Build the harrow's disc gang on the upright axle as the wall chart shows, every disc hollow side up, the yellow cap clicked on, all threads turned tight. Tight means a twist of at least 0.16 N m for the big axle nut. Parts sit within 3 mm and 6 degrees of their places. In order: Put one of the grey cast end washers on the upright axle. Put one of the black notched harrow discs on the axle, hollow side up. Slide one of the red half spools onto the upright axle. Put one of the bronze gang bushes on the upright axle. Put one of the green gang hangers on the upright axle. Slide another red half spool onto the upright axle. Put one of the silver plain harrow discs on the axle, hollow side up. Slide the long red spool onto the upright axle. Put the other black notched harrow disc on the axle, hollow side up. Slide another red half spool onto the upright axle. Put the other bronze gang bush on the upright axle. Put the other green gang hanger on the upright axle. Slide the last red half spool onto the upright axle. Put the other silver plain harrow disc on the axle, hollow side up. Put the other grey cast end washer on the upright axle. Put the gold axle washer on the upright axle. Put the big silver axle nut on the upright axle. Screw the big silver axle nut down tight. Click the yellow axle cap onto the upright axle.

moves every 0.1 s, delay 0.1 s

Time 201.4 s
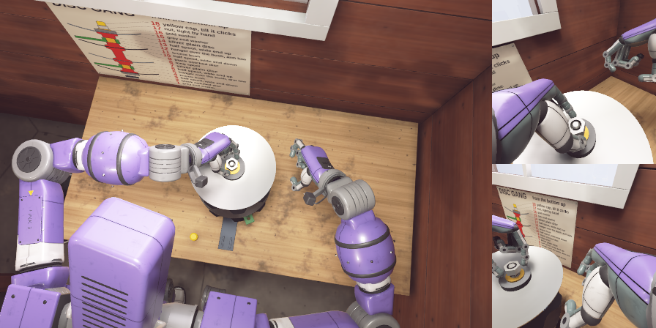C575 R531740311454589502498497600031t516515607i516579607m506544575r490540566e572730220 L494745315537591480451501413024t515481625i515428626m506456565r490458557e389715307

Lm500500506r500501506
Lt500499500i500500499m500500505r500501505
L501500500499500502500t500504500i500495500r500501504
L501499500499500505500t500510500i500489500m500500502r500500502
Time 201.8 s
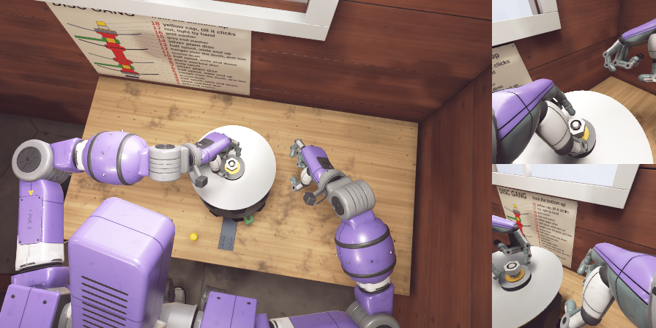C575 R531740311454589502498497600031t516515607i516579607m506544575r490540566e572730220 L494745315537591480451500413029t515484625i515423625m506456573r490460564e389715307

L500499499499501507500t500516500i500484501
L499499497499501507500t500518500i500483500
L499499496500501506500t500518499i500485499
L499499496501501506500t500514498i500488498
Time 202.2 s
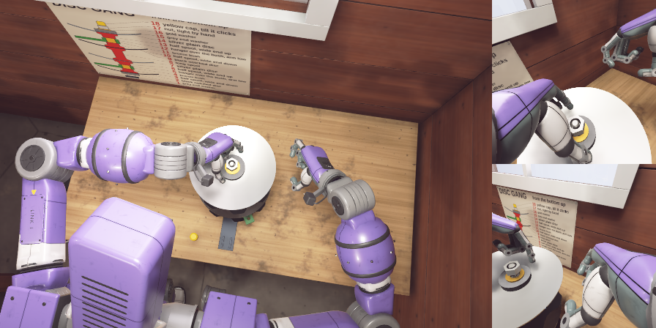C575 R531740311454589502498497600031t516515607i516579607m506544575r490540566e572730220 L494744314528593478451494413057t515502625i515404626m506456574r490460566e393712307

L499499496501500506500
L499499496501500506500t500503499
L499498496501501505500
L498499496502501505500
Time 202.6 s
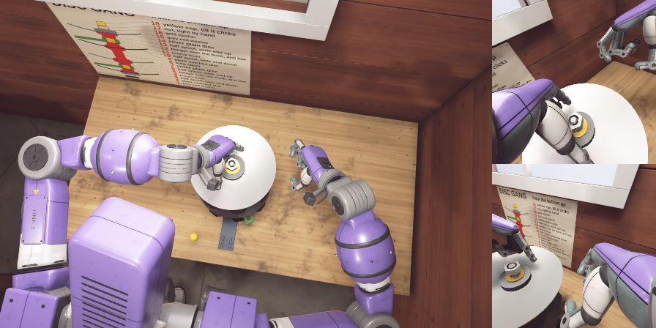C575 R531740311454589502498497600031t516515607i516579607m506544575r490540566e572730220 L493744313519596479451491413071t515512623i515395624m506456574r490460566e396709307

L498499496502500505500
L499499496502500505500
L499499495503500505500
L499500495503500505500
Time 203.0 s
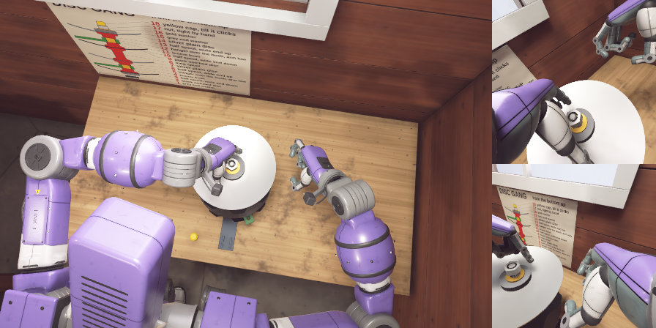C575 R531740311454589502498497600031t516515607i516579607m506544575r490540566e572730220 L492744311511598483451490413072t515512623i515395624m506456574r490460566e399705306

L498501494503500504500
L497502492503500504500e503491498
L500502485
L504502478501500501500
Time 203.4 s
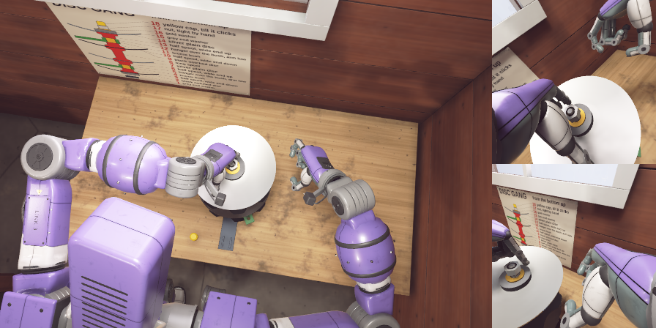C575 R531740311454589502498497600031t516515607i516579607m506544575r490540566e572730220 L491744308506599487452491413072t515512623i515395624m506456574r490460566e401702306

L500501477
L494500478
L485500486i499504502
L479501496i498504501
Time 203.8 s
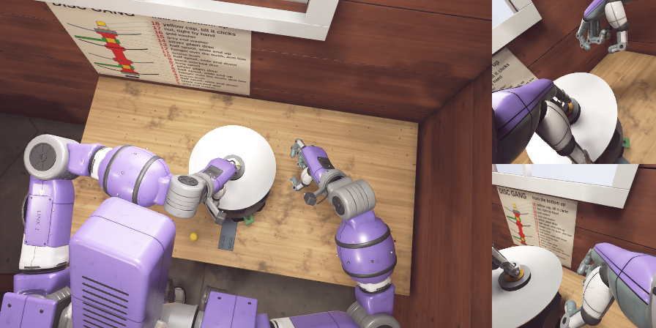C575 R532740311454589502498497600031t516515607i516579607m506544575r490540566e572729219 L490744299506599487451492413073t515512623i517392623m506456574r490460566e403701306

L480501507i497503501
L484501517
L495500521i497496498
L506500521i498493497
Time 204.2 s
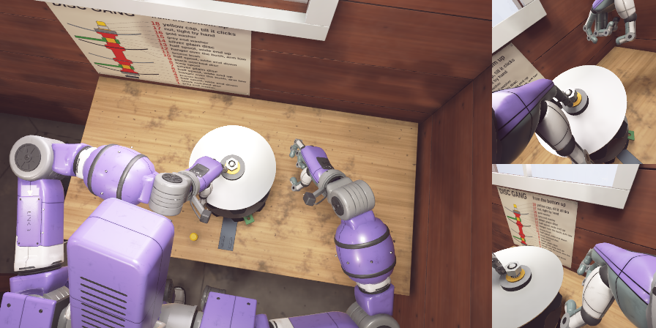C575 R531740311454589502498497600031t516515607i516579607m506544575r490540566e572729219 L483745302506599487451492413068t515512623i516403626m506456574r490460566e396702306

L515500514i499489496e511499501
L521500506i501489497e519496499
L521500495i503492498
L516500485i504497499
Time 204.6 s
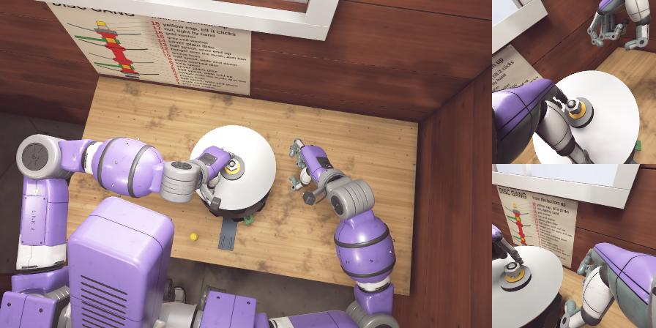C575 R531740311454589502498497600031t516515607i516579607m506544575r490540566e572730220 L490745306505599487452491413074t515512623i513389621m506456574r490460566e401702306

L505500480i503501500
L494500480i502503501
L485500488i501506502
L480501497i499508503
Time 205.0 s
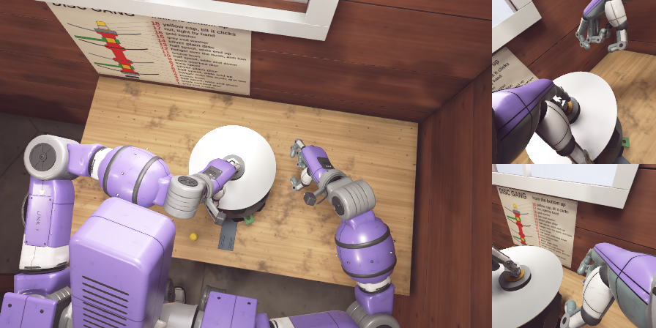C575 R532740311454589502498497600031t516515607i516579607m506544575r490540566e572730220 L489745298506599487451492413074t515512623i519390622m506456574r490460566e402701306

L481501507i498510504
L484501517i495509502
L494501521i495504501
L505500521i497501500
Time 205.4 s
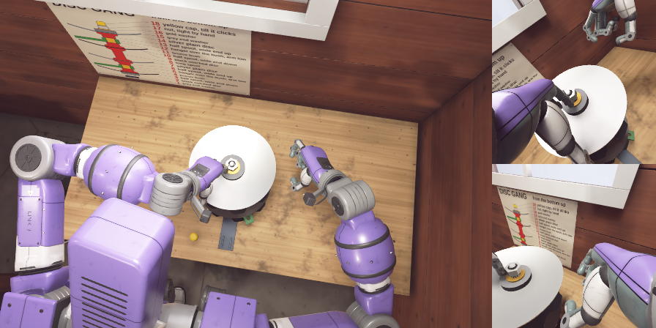C575 R531740311454589502498497600031t516515607i516579607m506544575r490540566e572730220 L483745302506599487451492413066t515512623i517406626m506456574r490460566e396703306

L515500515i498496499e511498500
L521501507e518497500
L522501495i502491498e521496499
L521500483i503495499e520497499
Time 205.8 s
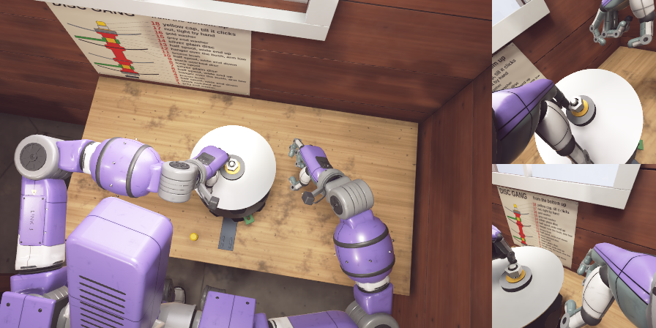C575 R531740311454589502498497600031t516515607i516579607m506544575r490540566e572730220 L487745307506599487454491412068t515513623i511402625m506456574r490460566e398702306

L510499476i505504502
L496500476i506511504
L484501485i503513504
L479500496i500510503
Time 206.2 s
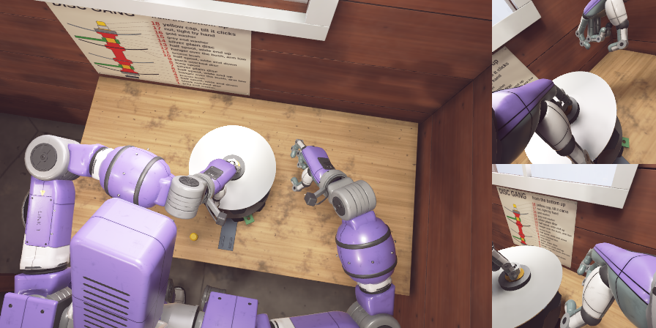C575 R532740310454589502498497600031t516515607i516579607m506544575r490540566e572730220 L490746298506599487452492413069t515512623i517401625m506456574r490460566e403701306

L482500506i499496499
L487501514i498490498
L496501518i498489497
L506500520
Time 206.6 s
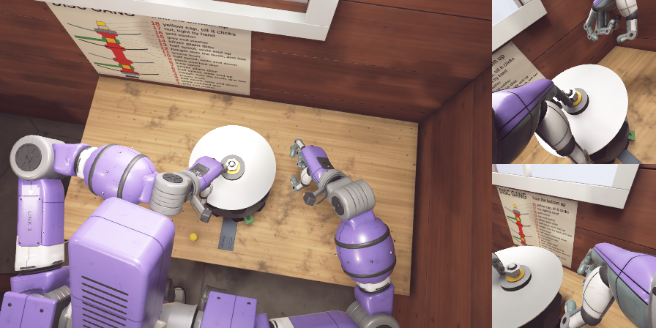C575 R531740311454589502498497600031t516515607i516579607m506544575r490540566e572730220 L483746302506599487452491413068t515513623i516402626m506456574r490460566e395703306

L516500515i500490497
L522500506i502491497
L517500500i504493498
hold
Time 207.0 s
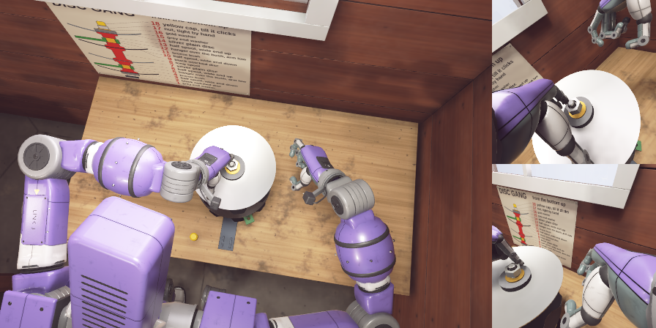C575 R531740311454589502498497600031t516515607i516579607m506544575r490540566e572730220 L489746307506599487452491412073t515513623i513392623m506456574r490460566e399704306

Li503499500
Li502501501
L501500499i501503501
L505500493500501500500i501504501e505497500
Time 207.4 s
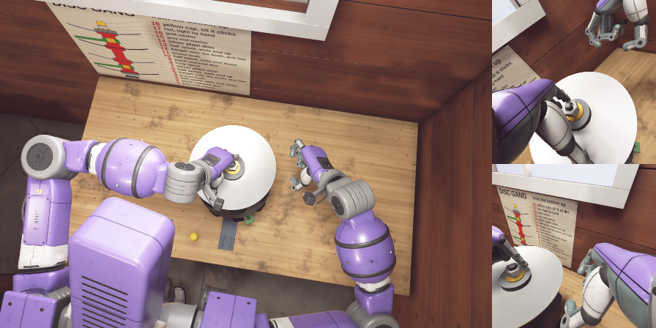C575 R531740311454589502498497600031t516515607i516579607m506544575r490540566e572730220 L490746307506599487452492413074t515512623i516390622m506456574r490460566e401704306

L509501485i500504502e510496499
L504501480i500504501e508496499
L495501480i499504501e501496499
L486500487
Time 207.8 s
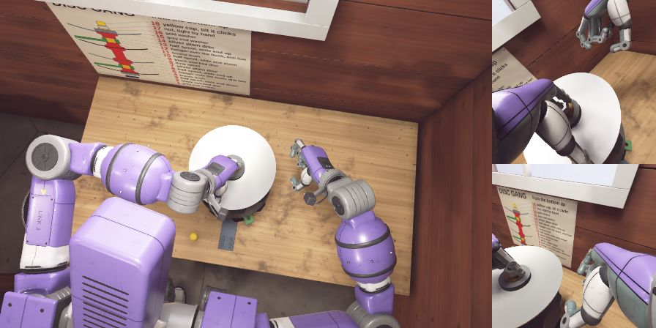C575 R532740311454589502498497600031t516515607i516579607m506544575r490540566e572730220 L491746299506599487451492413072t515513623i517395624m506456574r490460566e403702306

L481500495500500500500i498500500
L481500506
L484501515i497498499
L494501521i497495498
